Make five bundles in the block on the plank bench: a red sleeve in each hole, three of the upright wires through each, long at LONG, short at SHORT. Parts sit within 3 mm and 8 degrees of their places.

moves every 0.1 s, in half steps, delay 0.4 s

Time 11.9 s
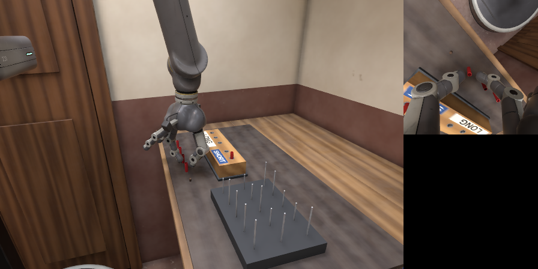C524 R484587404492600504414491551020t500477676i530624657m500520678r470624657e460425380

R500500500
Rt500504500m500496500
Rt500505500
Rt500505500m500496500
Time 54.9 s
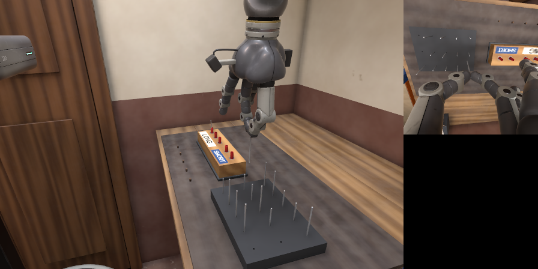C524 R523548371497599511475488596000t500488676i530598675m500509678r470596676e452412358

R476508604
R478508604
R476510606
R476510606
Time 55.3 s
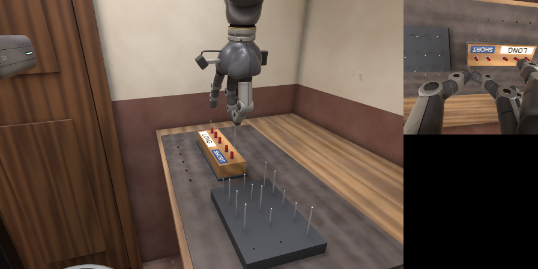C524 R518550392497599511475488596000t500488676i530594676m500509678r470594677e452411371

R478508604
R477510600
R478512594
R485512571
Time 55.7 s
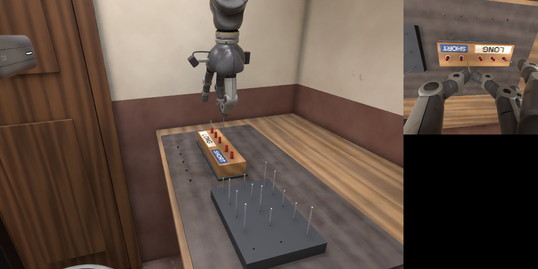C524 R512552418497599511475488596000t500488676i530594676m500509678r470594677e451412383

R491514542
R496508519
hold
hold
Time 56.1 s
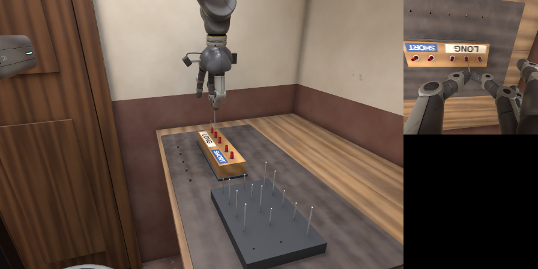C524 R507554441497599511475488596000t500488676i530594676m500509678r470594677e450415396

R500500498
hold
hold
R501502504
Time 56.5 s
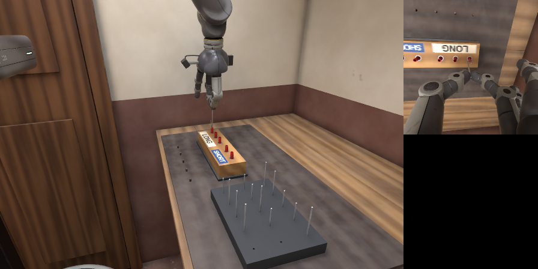C524 R506556447497599511475488596000t500488676i530594676m500509678r470594677e450417399

R499504508
R497504510
R499502510
R499502506
